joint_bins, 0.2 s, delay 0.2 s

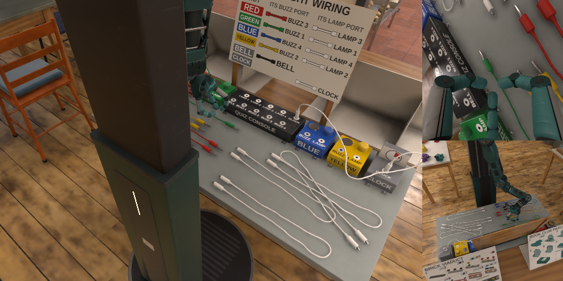R joints -58 10 55 -53 -114 -51, 308 101 52, 16 -49 -86, -27 81 -51, 23, tips 0 -20 137, 17 10 136, -17 10 136. Torso joints 808. Base. Camera -417 -411 781, 57 43 -70, 60 -80 1

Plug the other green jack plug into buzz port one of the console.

134 133 106 128 142 139 39 128 128 128 128 128 128 128 128 128 128 128 128 128
